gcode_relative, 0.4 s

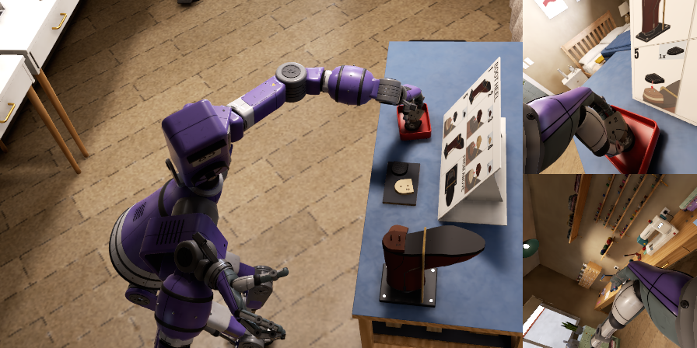R 379 -430 553, 100 0 7, 1 -99 -11, 96, tips 15 -12 123, 21 106 124, 4 106 125, -13 107 122. L 630 515 63, 4 2 -100, -47 -88 -4, 49, tips 16 -14 125, 24 -78 125, 6 -78 125, -10 -43 56. Base. Camera 627 -1033 1711, -22 60 -77, 98 13 -17

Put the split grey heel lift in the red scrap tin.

T2 G91 G1 X0.2 Y-0.2 Z-30.2 A-0.9 B1.5 C0.0 S51.0
T2 M100 (thumb) -1.6 25.4 4.7
T2 M100 (index) 1.2 -13.3 2.0
T2 M100 (middle) 0.5 -12.1 2.6
